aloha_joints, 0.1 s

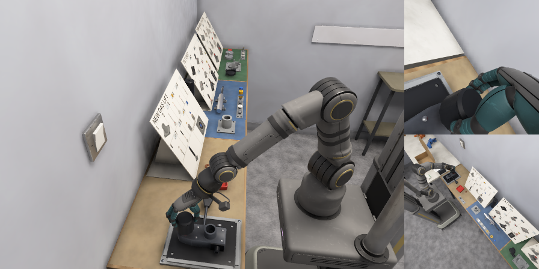R joints -33 11 -13 120 2 11 2, 479 164 97, 1 0 -100, 95 30 1, 47, tips 13 8 105, 21 67 106, 6 68 105. Torso joints 451. Base. Camera 371 668 807, 9 -79 -61, -99 -12 1
[-0.576, 0.199, -0.232, 2.091, 0.027, 0.198, 0.038, 0.58, 0.013, 0.008, 0.105, 0.021, 0.067, 0.106, 0.006, 0.068, 0.105, 0.451, 0.000, 0.000, 0.000]

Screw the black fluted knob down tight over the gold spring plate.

[-1.025, 0.254, -0.633, 2.071, -0.406, 0.281, 0.779, 0.39, 0.014, 0.030, 0.101, 0.019, 0.055, 0.104, 0.005, 0.056, 0.103, 0.451, 0.000, 0.000, 0.000]
